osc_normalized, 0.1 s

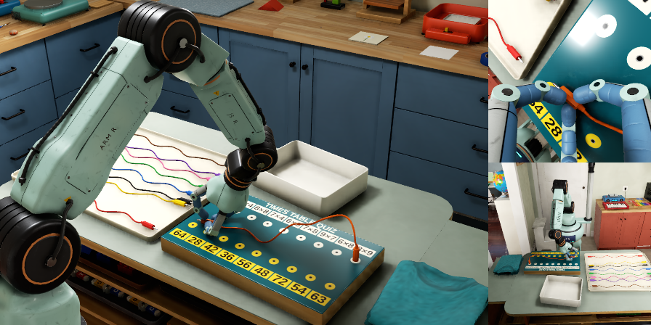R 435 33 845, -6 50 -86, 10 -86 -50, 12, tips 0 -13 129, 13 6 130, -13 6 130. Base. Camera -496 -724 1669, 71 50 -49, 57 -82 -2

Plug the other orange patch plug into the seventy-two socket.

[0.000, 0.000, 0.000, 0.000, 0.000, 0.000, 1.00, 0.000, 0.000, 0.000, -0.007, -0.004, 0.001, 0.008, -0.003, -0.004, 0.000, 0.000, 0.000]
